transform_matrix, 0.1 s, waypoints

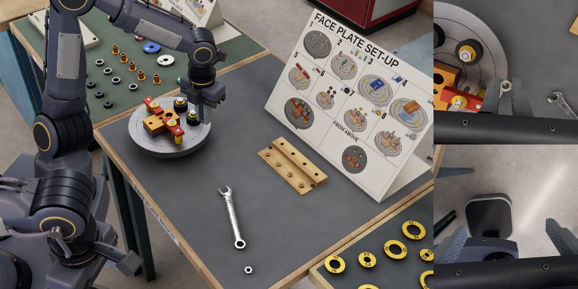R 398 -199 310, 0 0 -100, 0 -100 0, 110. L 328 431 125, 0 0 -100, 96 -29 0, 15. Base. Camera 728 -518 1046, -25 66 -70, 94 35 -1
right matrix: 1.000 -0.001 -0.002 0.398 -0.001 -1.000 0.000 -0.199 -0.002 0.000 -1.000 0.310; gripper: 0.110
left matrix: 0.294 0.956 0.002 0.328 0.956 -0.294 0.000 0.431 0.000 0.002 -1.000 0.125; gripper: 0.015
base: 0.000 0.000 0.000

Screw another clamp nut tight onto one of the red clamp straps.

right matrix: 1.000 -0.001 -0.001 0.399 -0.001 -1.000 0.001 -0.198 -0.001 -0.001 -1.000 0.310
left matrix: -0.306 0.952 -0.003 0.283 0.952 0.306 -0.003 0.439 -0.002 -0.004 -1.000 0.150; gripper: 0.000
